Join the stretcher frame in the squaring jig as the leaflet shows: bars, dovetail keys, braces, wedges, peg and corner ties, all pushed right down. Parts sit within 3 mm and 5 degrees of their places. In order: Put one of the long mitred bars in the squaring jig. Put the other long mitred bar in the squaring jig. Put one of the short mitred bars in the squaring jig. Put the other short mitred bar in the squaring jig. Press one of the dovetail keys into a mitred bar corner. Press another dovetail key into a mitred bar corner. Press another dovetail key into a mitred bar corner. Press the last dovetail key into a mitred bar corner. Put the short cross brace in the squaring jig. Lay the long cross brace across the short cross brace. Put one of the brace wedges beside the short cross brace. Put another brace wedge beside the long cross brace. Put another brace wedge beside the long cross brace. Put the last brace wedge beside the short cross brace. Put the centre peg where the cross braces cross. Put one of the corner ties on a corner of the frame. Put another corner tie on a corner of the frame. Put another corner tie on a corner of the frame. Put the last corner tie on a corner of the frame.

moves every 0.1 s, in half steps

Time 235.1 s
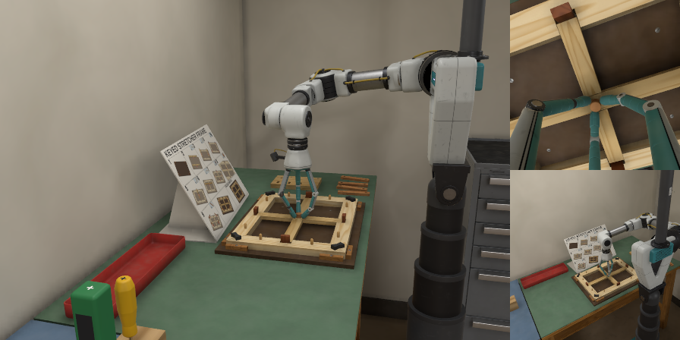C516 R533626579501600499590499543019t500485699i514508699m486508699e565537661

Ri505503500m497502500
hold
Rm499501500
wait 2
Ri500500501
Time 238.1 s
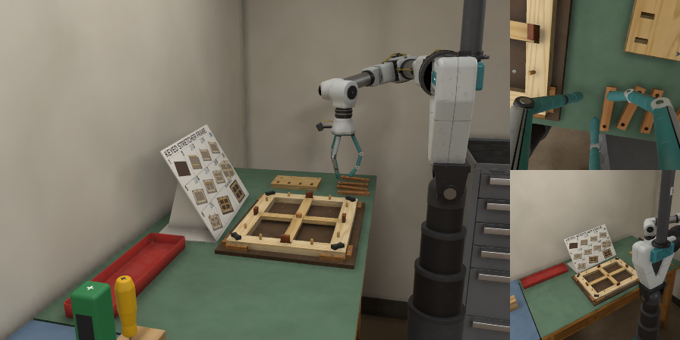C516 R580615649500600499558500581044t500472699i525514699m475514699e647527705

R575500608502476500500
R560516587502480500500
R545532562502486500500
R524544533
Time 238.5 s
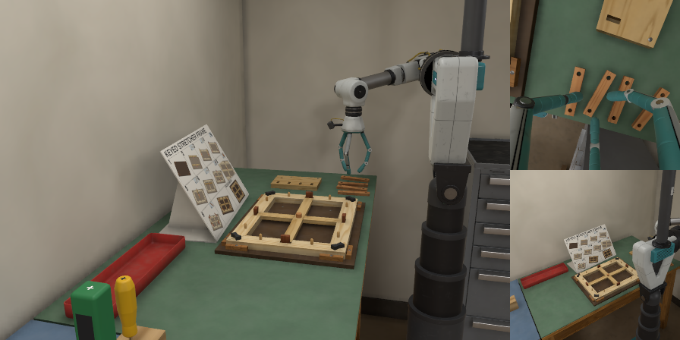C516 R591617665500600500548500588044t500472699i525514699m475514699e669526702

R511544513
R504530502500498500500
R502514498
hold
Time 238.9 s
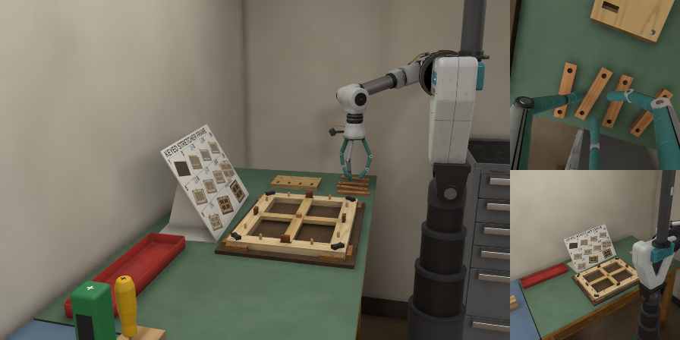C516 R592623667500600500546500589044t500472699i525514699m475514699e670527701

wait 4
R500496496
hold
hold
R502508498
R502522498
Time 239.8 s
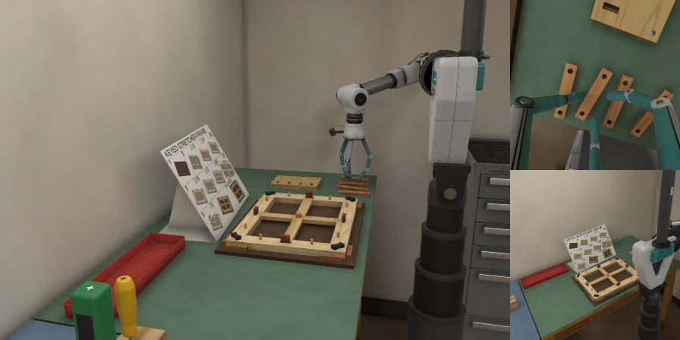C516 R592623667500600500547500589044t500472699i525514699m475514699e670527701

R502534498
R500540498
R502538496
R502534496
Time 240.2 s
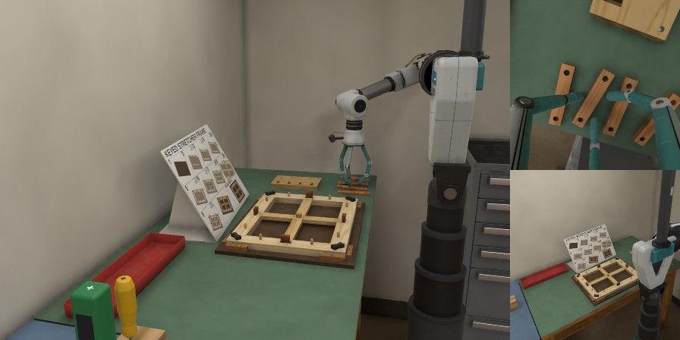C516 R592629667500600500547500589044t500472699i525514699m475514699e668527702

R502524496
R502516498
hold
hold
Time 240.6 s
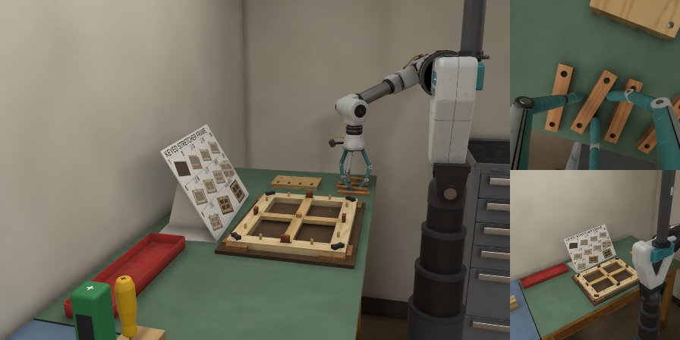C516 R592633667500600500546500589044t500472699i525514699m475514699e667528702

hold
Rt500504500i496498500m504498500
hold
Rt500504500
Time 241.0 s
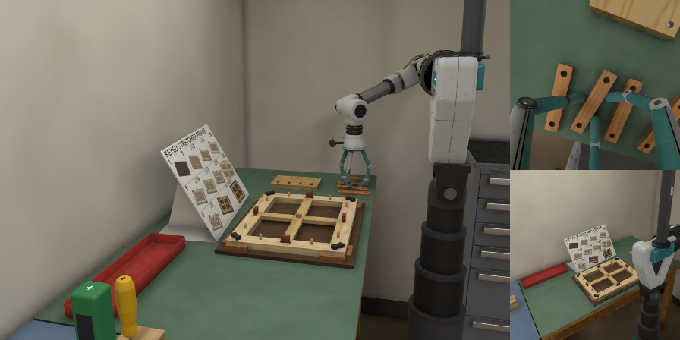C516 R592634667500600500547500589037t500476699i521512699m479512699e667528702

Rt500499500i500501500m500501500
Rt500504499i495497499m506497499
Rt500508498i490494497m511494497
Ri490494497
Rt500507499i492495498m507495498
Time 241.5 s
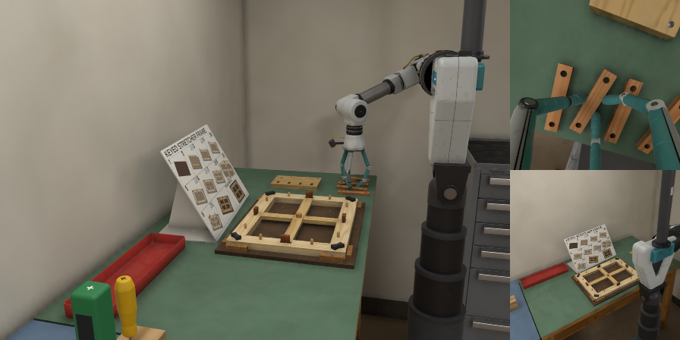C516 R592634667500600500547500589024t500478698i514510697m487510697e667528702

Rt500509498i497495499m502495499
Rt500508498i497496499m503495499
R500496498
R500494498i498495499
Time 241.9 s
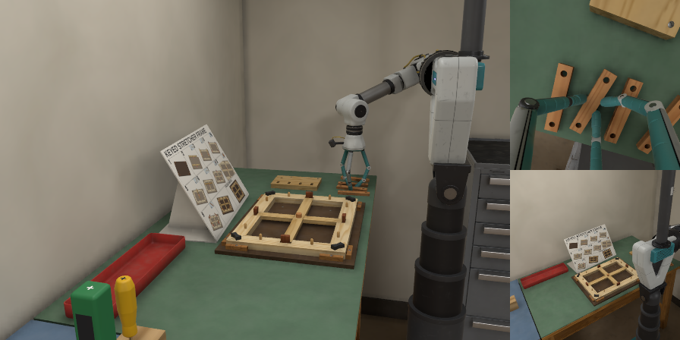C516 R592634667500600500547500589021t500479699i512510697m489509697e667528702

R500490498
R502486496
R502478496
R502470496
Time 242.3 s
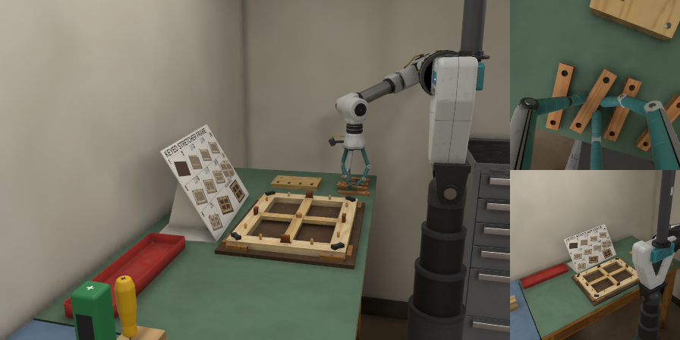C516 R592632667500600500547500589021t500479699i511509697m489509697e667527702

R500456498i497496499m502496499
R500442498
R500436498
R502444496
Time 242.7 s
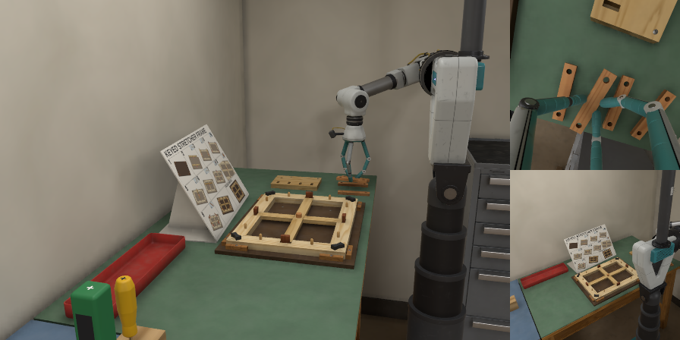C516 R592624667500600500547500589020t500479698i510510697m489509697e670526701

R502460496e518502493
hold
hold
hold
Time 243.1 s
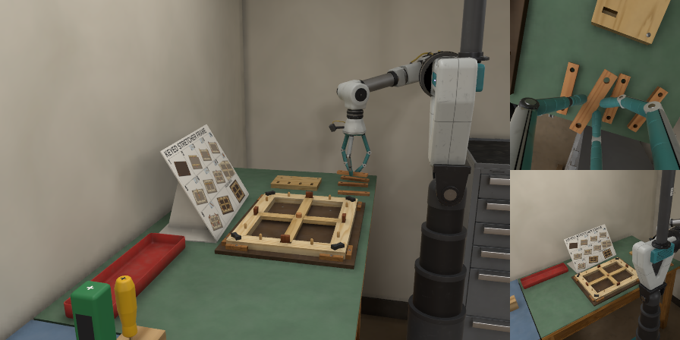C516 R592619667500600500546500589020t500479698i510509697m489509697e672527701

hold
R495498482500504500500
R488498465500510500500
R477498433500518500500
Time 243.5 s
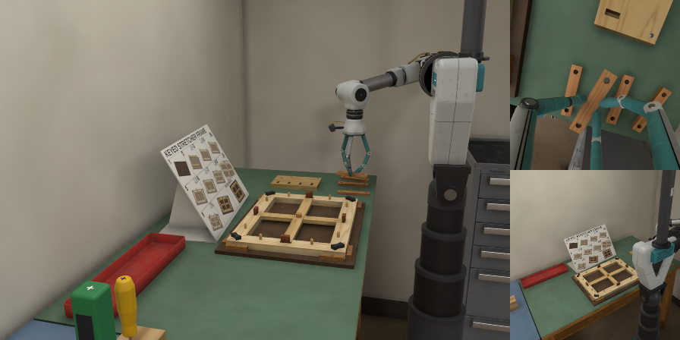C516 R591619664500600500549500587020t500479698i510509697m489509697e670527701

R465498408500524500500e415504520
R458498386500530500500e383500520
R454496374498534502500e362496513
R451496368498536502500e348502503
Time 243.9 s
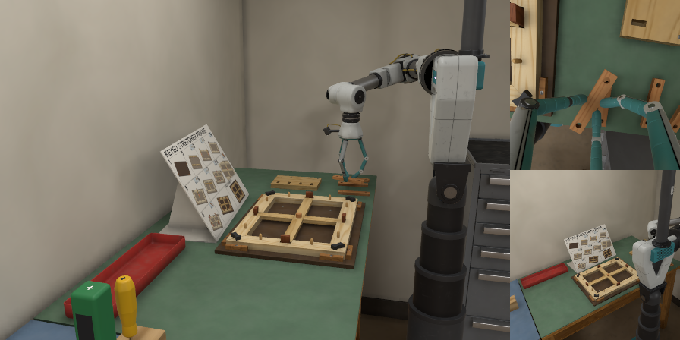C516 R584619646499600499564501577020t500479698i510509697m489509697e650527705

R451498368498538502500e339504492
R453498366498538502500e335510478
R453498368498538502500
R456498374498534502500
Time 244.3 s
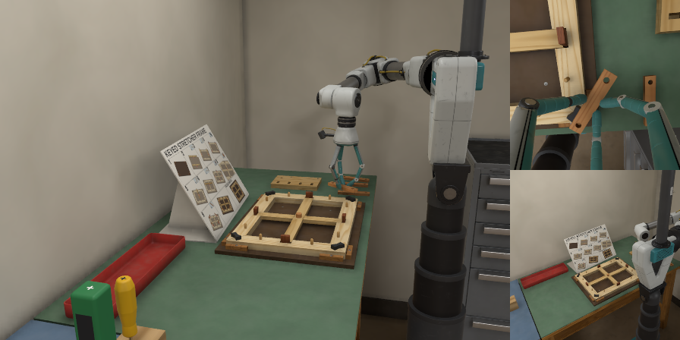C516 R575619624498600499579502562020t500479698i510510697m489510697e620528702

R460500386498532502500
R470504411498524502500
R481508441498518502500
R492508468
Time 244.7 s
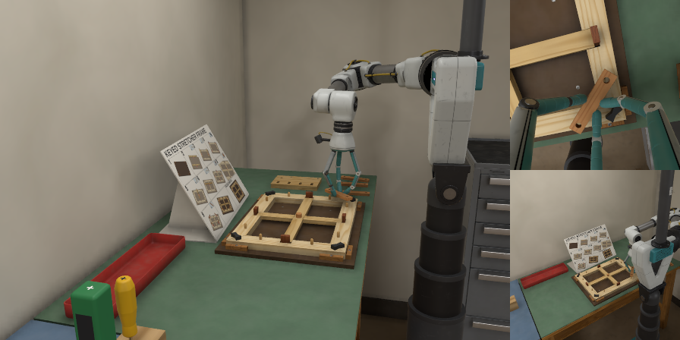C516 R570620610498600499587503550020t500479698i510510697m489510697e600532693

hold
hold
hold
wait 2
R502498498
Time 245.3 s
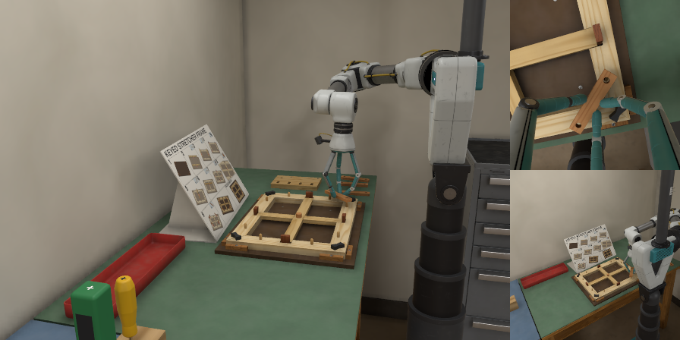C516 R569620609497600498587503549020t500479698i510510697m489510697e598533693

Rt500507499i499495499m502494499
hold
R502498498
hold
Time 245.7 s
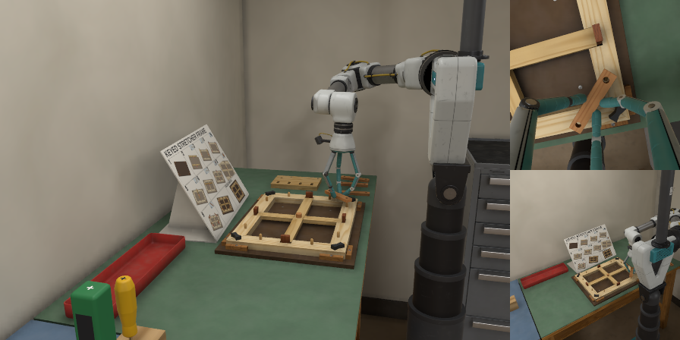C516 R570620609497600498587503549020t500478699i510509697m490509697e599533693

hold
R504504498502500502500
R504508498502498504500
R504512496
R504512496
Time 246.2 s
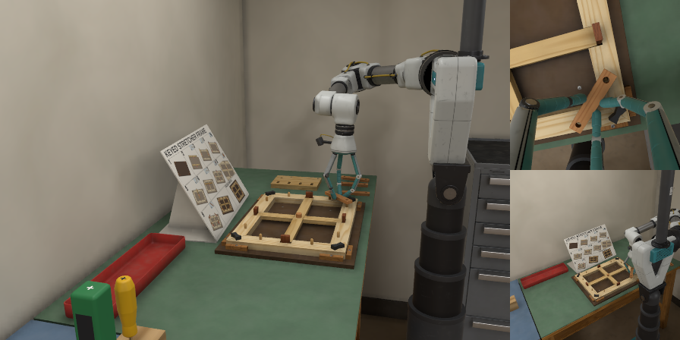C516 R570622609496600499587504550020t500478699i510509697m490509697e598533693

hold
hold
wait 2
R500504498t500508497m501495499
R500508498
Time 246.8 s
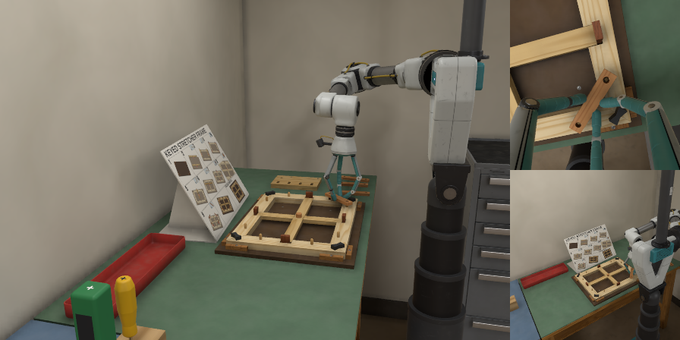C516 R570623609495600499586504550020t500478699i510509697m490509697e598534693

R502512498
R502512498t500506499i500497500m500496500
Rt500502500i500499500m500499500
R502504498t500499500i501500500m499500500
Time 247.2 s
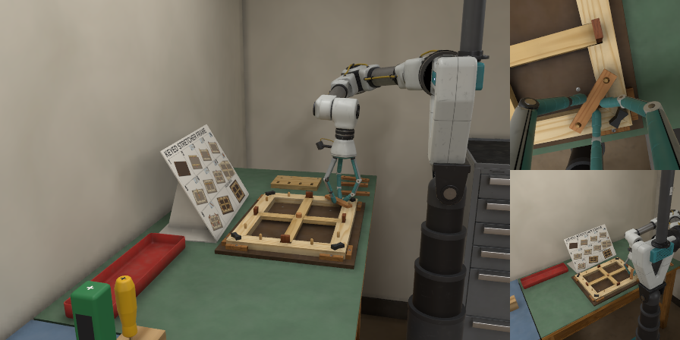C516 R570625609495600499586504550021t500478699i510510697m489509698e599535692

Rt500499500i501501500m499501500
R502500496502500500500t500498500i502501500m498501500
Rt500498500i503501500m497501500
Rt500495500i507503500m493503500
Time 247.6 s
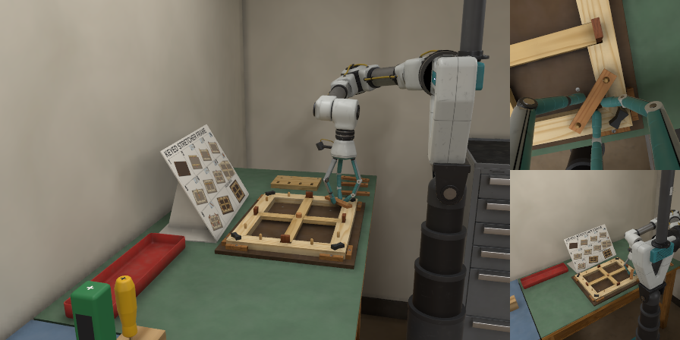C516 R570626609495600500586504550025t500476699i512511697m488511698e598536692

Rt500496500i509503501m491503501
Rt500499501i508502502m491503502
Rt500501500i506501501m491502502
Rt500501500i503500501m492502502
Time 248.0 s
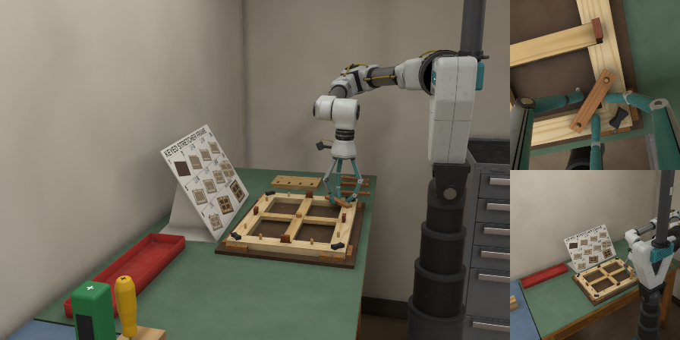C516 R570626609495600500586504550038t500473700i521513699m480513698e598535692

Ri502500501m492502502
Rm492502502
R502500498
Ri501500500m493503502e506492506
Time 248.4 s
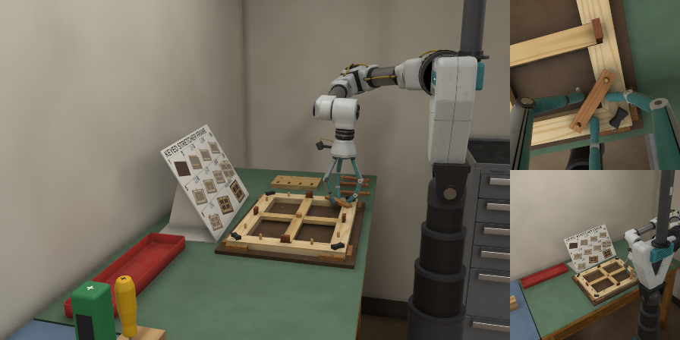C516 R570625609496600500586504550041t500473699i523513700m476513699e598535692

hold
Rm494503502
hold
hold
R502484498m494503502
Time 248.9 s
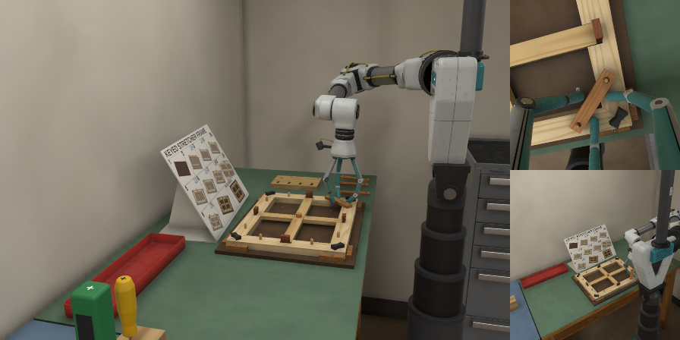C516 R570625609496600500586504550042t500473699i524514699m476513699e598534692

R502468500t500499500i501501500m494504502
R506444510500494502500
R515434525500486500500t500499500m503499499
R529446559500468498500m505498499
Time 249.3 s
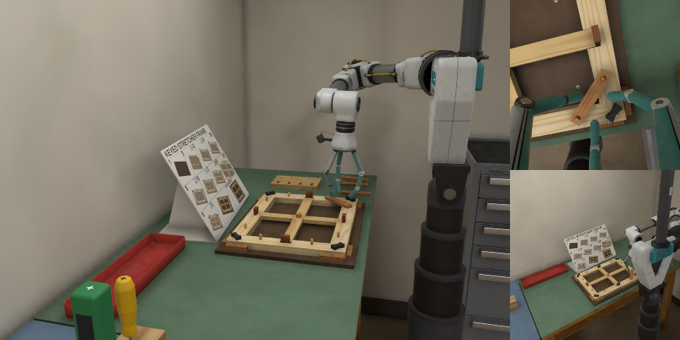C516 R571618611495600500585504553047t500472699i525514700m471516701e601531694

R542470588502454496500
R551488610502444496500
R556496615502440496500
R558498615502438496500
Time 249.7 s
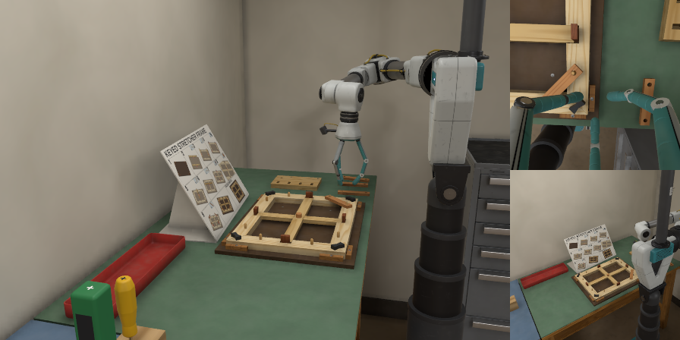C516 R578615628497600499566503575045t500472699i525514700m475515700e625527703

R556498615502438498500
R553498610502442498500
R547502600504446498500
R538518574504458498500
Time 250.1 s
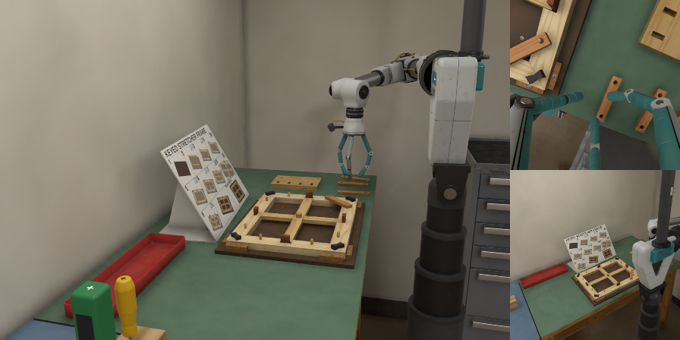C516 R587615647499600499537502593045t500472699i525514700m475515700e654527704

R525536551504470498500
R513544525
R504542510
R502526500
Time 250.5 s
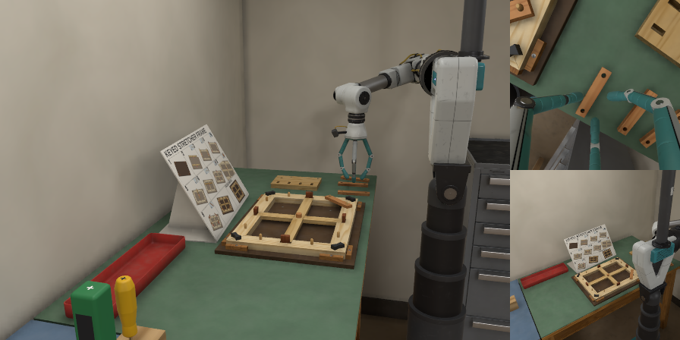C516 R591620654500600500525500597045t500472699i525514700m475515700e661528703

hold
R502502496500500500500
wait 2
R500498498
R500504498
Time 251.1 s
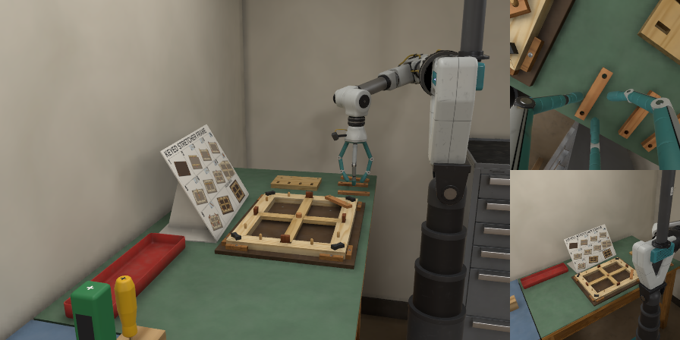C516 R591623654500600500525500597045t500472699i525514700m475515700e660528704

R502516498
R502528498
R502538498
R502540496
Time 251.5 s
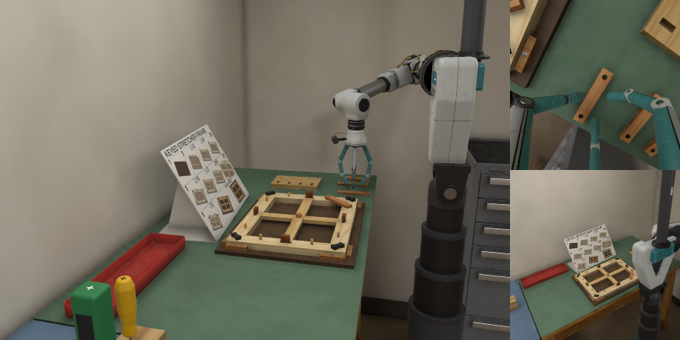C516 R591627654500600500525500597045t500472699i525514700m475515700e659528704

R502536496
R502530496
R502520498
R500512498
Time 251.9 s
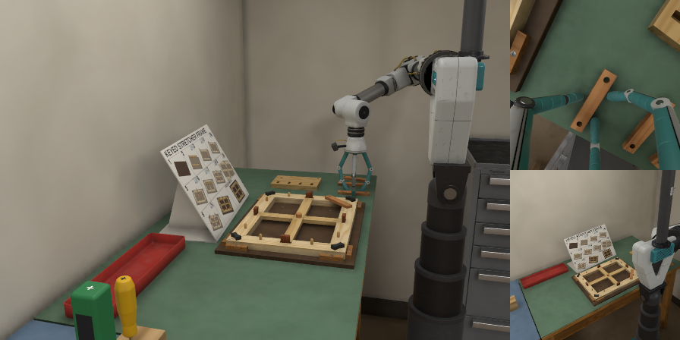C516 R591633654500600500525500597045t500472699i525514700m475515700e657530704

hold
hold
Rm501499500
Rt500504500i496497500m505497500
hold
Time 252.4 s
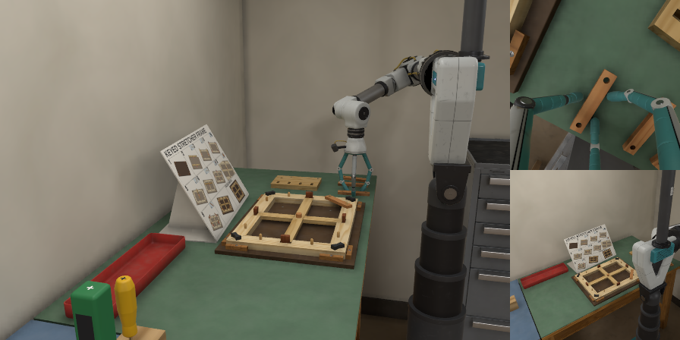C516 R591633654500600500525500597044t500473699i524514699m475514699e656530704

Rt500504500
Rt500503500i496498500m504498500
Rt500501500i498499500
Rt500506499i492496498m508495498
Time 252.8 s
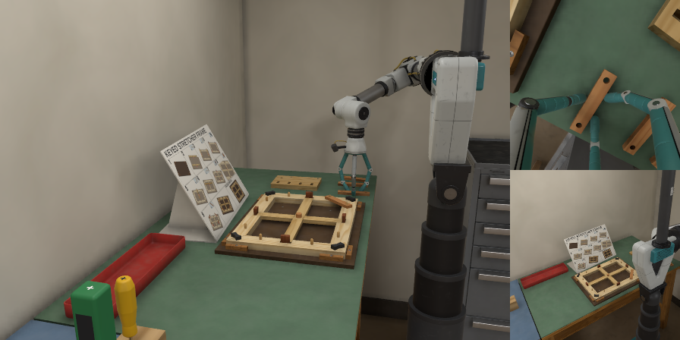C516 R591634654500600500525500597035t500477699i520512699m478513699e656530704

Rt500508498i490494497m512493497
hold
R502500498t500508498i495494498m505495498
Ri499495500m500496500
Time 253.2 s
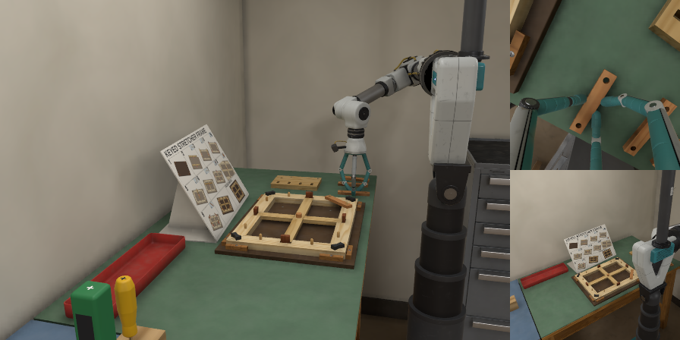C516 R591634654500600500525500597022t500479699i512510697m488510697e657530704

Ri497496499m502496499
Ri496495499m503496499
Rm504495498
R502498498
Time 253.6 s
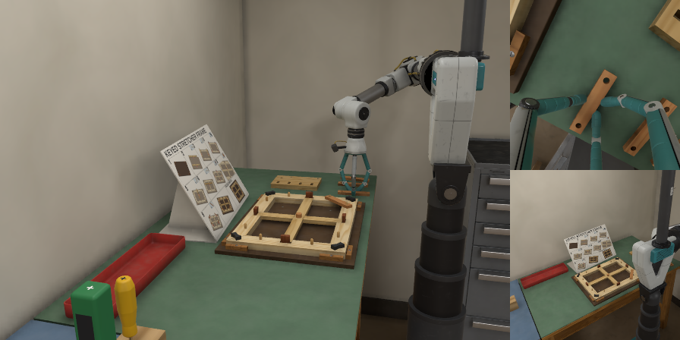C516 R591634654500600500525500597022t500479699i511510698m488510697e657530704

R502494498
R502490498
R502482498
R502474498
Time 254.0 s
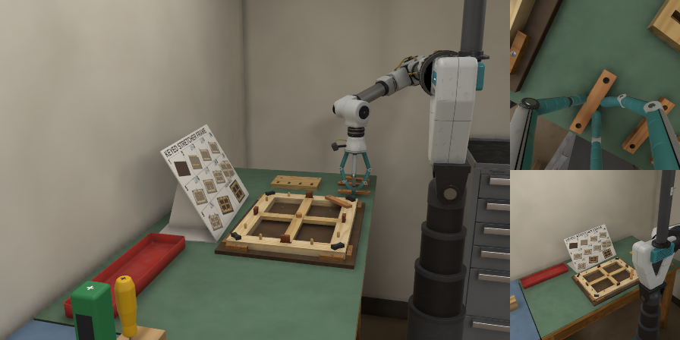C516 R591633654500600500525500597022t500479699i511510698m488510697e657530704

R502462498
R502448496
R500436496
R500438496
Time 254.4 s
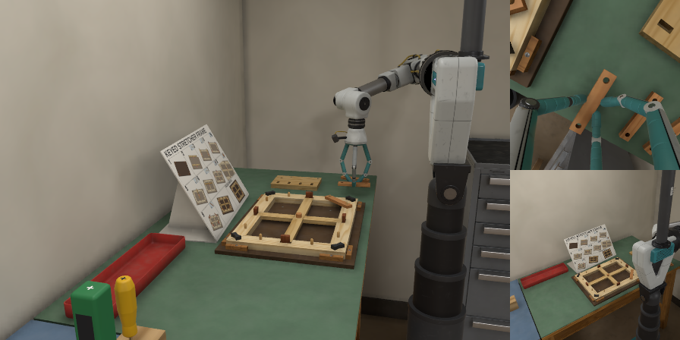C516 R591624654500600500525500597022t500479699i511510698m488510697e660528704

R502450498
R502470498
hold
hold
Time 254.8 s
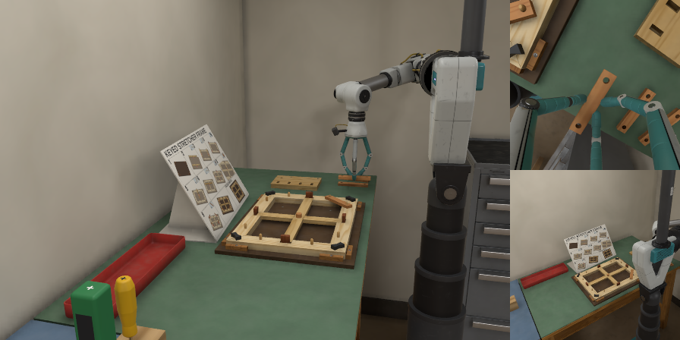C516 R591619654500600500525500597022t500479699i511510698m488510697e662527703

hold
R495498480500498500500
R488498461500494500500
R474498427500488500500
R465498404500482500500e380498508
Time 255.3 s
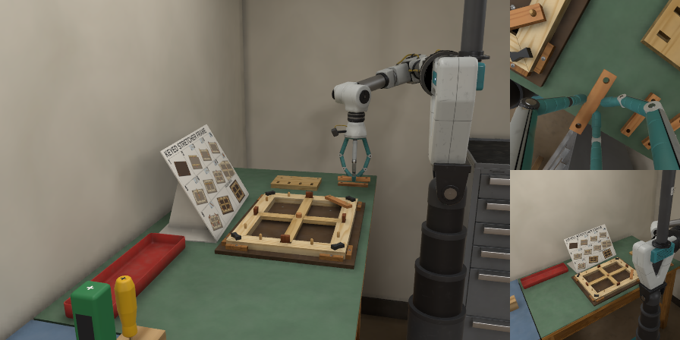C516 R589619649500600500522500598022t500479699i511510698m488510697e655528704

R456498382500478502500e346498500
R452496370500476502500e327494490
R451498364498476502500e320504471
R453498364498476500500e322506457
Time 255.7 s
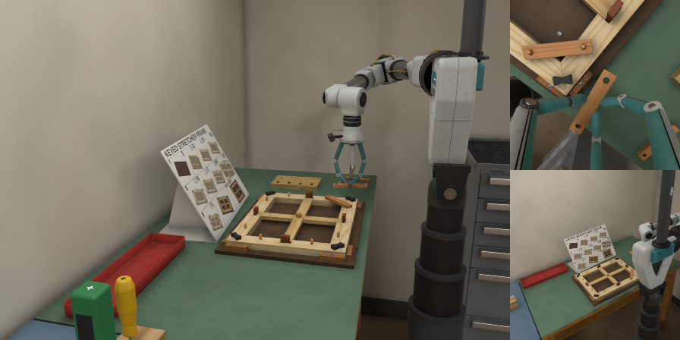C516 R582619632499600500511500599022t500479699i511510698m488510697e625528703

R453498364498476500500
R453498364498474500500
R451496362498474502500
R451498362498476502500
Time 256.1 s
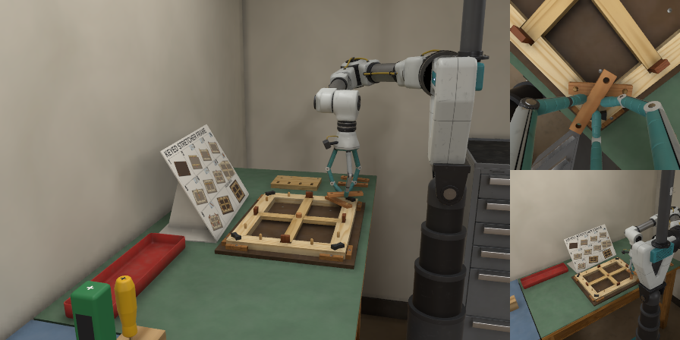C516 R572619606500600499494501600022t500479699i511510698m488510697e594530690

R451498364498476502500e371510398
R451498364498476502500
R451498366498474502500
R453498364498474500500
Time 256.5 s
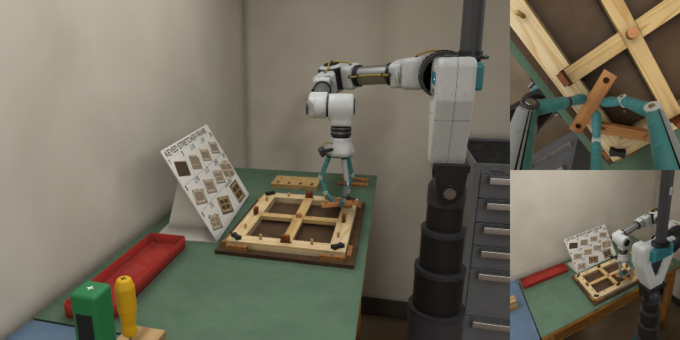C516 R564619584499600499480501598022t500479699i511510698m488510697e571532671

R453498364498476500500
R453498364498476500500
R451498364498476502500
R451498366496476502500
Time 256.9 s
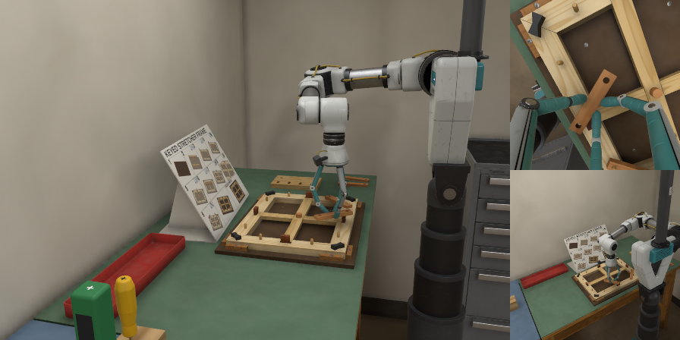C516 R555619561500600498466502594021t500479699i511510698m489510697e558534649

R454498372496476502500
R458500384498478502500
R470504411498484502500t500509498i497495498m502495499
R481508439498490502500
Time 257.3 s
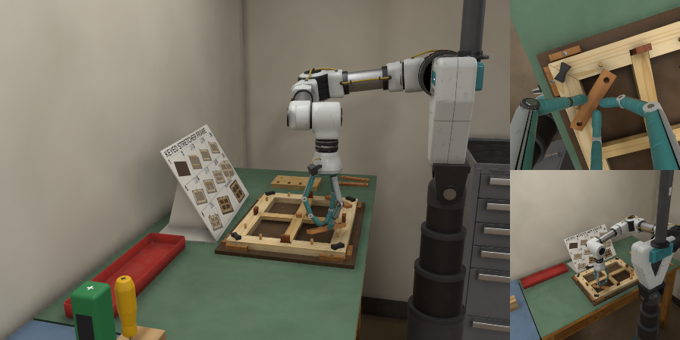C516 R548619541500600498454502589019t500480699i510509697m490509697e551536631

R490508468498494502500
hold
hold
hold
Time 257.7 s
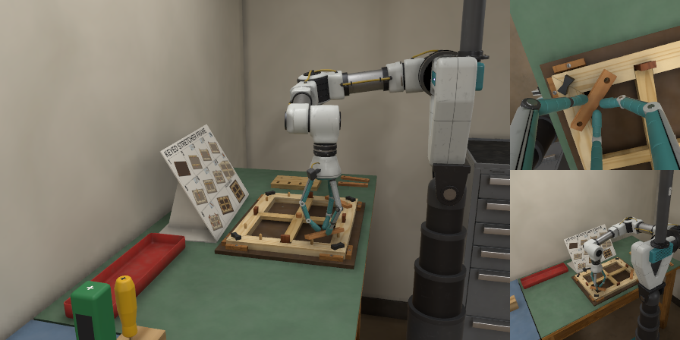C516 R546620537500600497452502588019t500481699i509510697m490510697e551536627

R504500494506500502500
R504500492516500503500
R505498488526498507500
R505498486532498508500
